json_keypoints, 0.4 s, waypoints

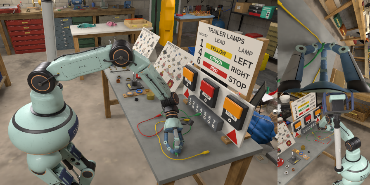R 590 -167 855, 6 -83 -56, -85 -34 40, 9, tips 0 -15 146, 8 5 144, -11 6 147. Base. Camera 430 -835 1545, -2 87 -50, 100 2 1
{"arm": {"points": [582.2, -67.4, 921.9, 602.4, -161.5, 848.8, 577.5, -171.5, 860.6], "thumb": [0.0, -15.3, 146.0], "index": [8.3, 4.9, 144.2], "middle": [-11.5, 6.5, 146.8]}, "base": [0.0, 0.0, 0.000]}

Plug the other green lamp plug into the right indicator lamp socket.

{"arm": {"points": [571.0, -50.8, 936.0, 624.9, -132.7, 866.0, 612.1, -145.7, 874.2], "thumb": [0.0, -11.4, 144.7], "index": [7.8, 4.2, 143.8], "middle": [-7.9, 1.9, 144.6]}, "base": [-0.4, -0.1, 0.000]}
